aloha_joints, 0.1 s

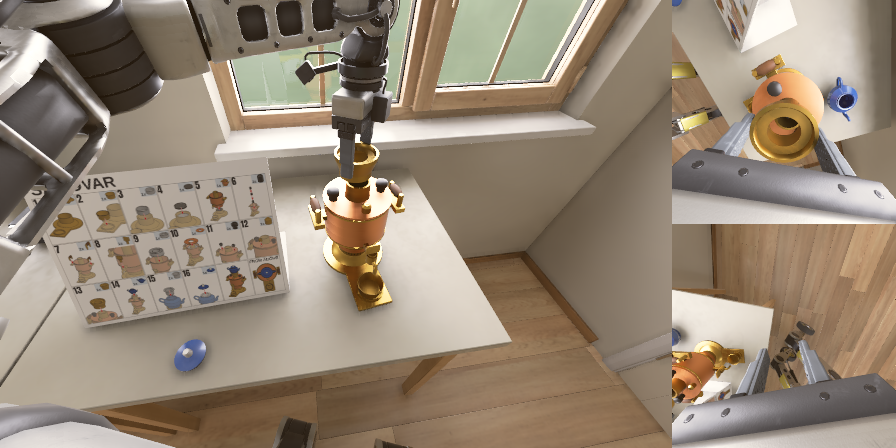R joints 0 125 17 119 -52 87 80, 319 -320 364, 0 0 -100, -73 -68 0, 42. L joints 104 14 -96 69 -76 93 131, 516 53 281, -1 0 -100, 97 -24 -1, 79. Torso joints 399. Base. Head 11 46. Camera 119 15 523, 68 13 -72, 19 -98 0
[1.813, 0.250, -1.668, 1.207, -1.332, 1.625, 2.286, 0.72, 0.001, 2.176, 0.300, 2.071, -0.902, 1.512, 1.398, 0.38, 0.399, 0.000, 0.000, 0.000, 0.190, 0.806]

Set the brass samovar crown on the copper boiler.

[1.800, 0.222, -1.677, 1.173, -1.344, 1.609, 2.311, 0.63, 0.001, 2.175, 0.299, 2.071, -0.902, 1.513, 1.398, 0.38, 0.399, 0.000, 0.000, 0.000, 0.190, 0.806]
